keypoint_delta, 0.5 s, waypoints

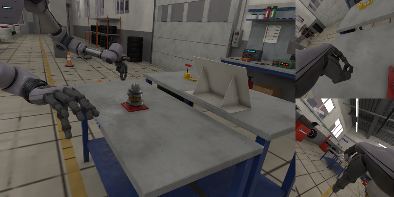R -151 225 407, 59 70 -40, 62 -71 -33, 96, tips 15 -12 123, 26 105 124, 5 106 125, -16 106 122, -40 102 103. L -152 328 1303, 0 100 1, -24 1 -97, 15, tips 14 -23 124, 22 -62 126, 5 -45 63, -12 -43 56, -28 -40 51. Base. Camera 484, 2 34 94, 100 -7 0

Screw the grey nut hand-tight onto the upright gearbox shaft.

R500500499500500501500500501 L565458407500501514496501483t504485497i499515495m500501501r500501501l500501501 B500500500
